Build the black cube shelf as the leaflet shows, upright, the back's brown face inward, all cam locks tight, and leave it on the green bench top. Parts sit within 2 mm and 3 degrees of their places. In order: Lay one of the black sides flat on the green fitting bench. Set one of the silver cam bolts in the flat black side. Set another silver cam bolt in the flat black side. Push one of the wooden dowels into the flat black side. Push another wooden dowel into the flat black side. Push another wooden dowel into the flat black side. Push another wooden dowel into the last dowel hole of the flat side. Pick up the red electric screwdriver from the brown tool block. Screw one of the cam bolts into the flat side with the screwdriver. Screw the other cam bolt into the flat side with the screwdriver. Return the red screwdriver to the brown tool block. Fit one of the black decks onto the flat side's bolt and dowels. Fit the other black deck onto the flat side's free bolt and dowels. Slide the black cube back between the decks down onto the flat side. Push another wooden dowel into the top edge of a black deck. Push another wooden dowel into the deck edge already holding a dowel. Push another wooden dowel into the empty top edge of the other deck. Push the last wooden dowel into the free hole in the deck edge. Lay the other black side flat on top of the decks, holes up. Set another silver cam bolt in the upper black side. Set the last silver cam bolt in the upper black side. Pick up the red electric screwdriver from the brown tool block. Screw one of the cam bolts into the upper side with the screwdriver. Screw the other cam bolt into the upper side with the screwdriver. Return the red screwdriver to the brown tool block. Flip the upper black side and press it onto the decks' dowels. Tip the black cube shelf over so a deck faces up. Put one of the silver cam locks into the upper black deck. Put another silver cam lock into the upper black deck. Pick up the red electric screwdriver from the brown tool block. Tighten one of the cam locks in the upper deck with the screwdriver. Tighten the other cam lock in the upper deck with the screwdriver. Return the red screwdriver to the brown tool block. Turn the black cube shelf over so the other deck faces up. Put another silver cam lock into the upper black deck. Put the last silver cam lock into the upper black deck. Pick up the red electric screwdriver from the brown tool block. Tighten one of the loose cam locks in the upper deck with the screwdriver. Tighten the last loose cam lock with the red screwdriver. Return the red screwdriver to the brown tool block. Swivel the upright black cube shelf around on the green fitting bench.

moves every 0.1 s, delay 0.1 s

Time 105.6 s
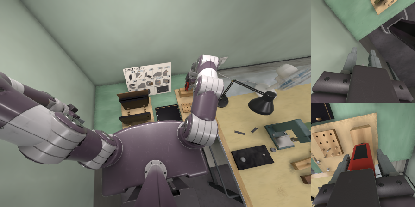C566 R570715387500600501481499598066e560604343 L400656290500600499579499438032e423536270

R500463499 L541533518501513500500
R500453498 L544535518501515499500
R500448498 L544536518501517499500
R500446498 L544536518501517500500
R500445498 L544536518501517500500
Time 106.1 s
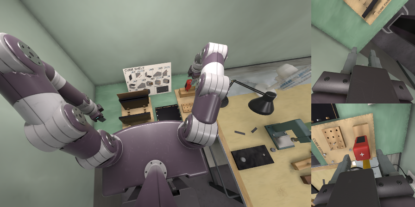C566 R570691387500600501481499598066e559584339 L422675299500600499559499419032e425548293

R500451499 L544535520501517500500
R500465498 L544535520502517499500
R500480498 L544536518501516499500
L544536518501515499500
L542535518501514499500
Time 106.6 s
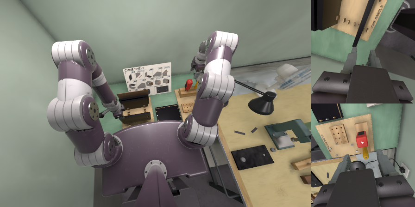C566 R570676387500600501481499598066e558573335 L445694310499600499533499406032e445567313

L539533517501512499500
L531526513501509499500
L521517508501506499500
Re500500501 L511509504e508510494
L504504501501501499500
